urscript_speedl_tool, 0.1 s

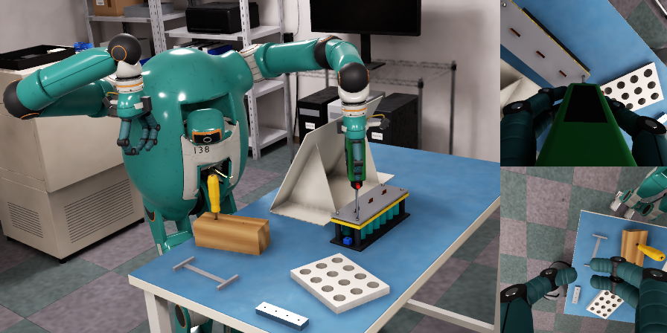R -289 460 1362, 0 100 0, 43 0 90, 14, tips 0 -16 129, 12 15 131, -12 15 131. L 213 580 1444, 0 100 0, -3 0 -100, 36, tips 0 27 145, 12 -26 146, -12 -26 146. Base. Camera 793, -3 35 93, 100 8 0

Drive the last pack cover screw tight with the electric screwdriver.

speedl(in_tool([0.000, 0.000, 0.000, 0.00, 0.00, 0.00]), a=5) # right
rq_move(227) # right
set_thumb([0.000, 0.000, 0.000]) # right
set_index([0.000, 0.000, 0.000]) # right
set_middle([0.000, 0.000, 0.000]) # right
speedl(in_tool([0.002, 0.000, -0.018, 0.00, 0.00, -0.03]), a=5) # left
rq_move(213) # left
set_thumb([0.000, 0.000, 0.000]) # left
set_index([0.000, 0.000, 0.000]) # left
set_middle([0.000, 0.000, 0.000]) # left
set_base([0.000, 0.000, 0.00])
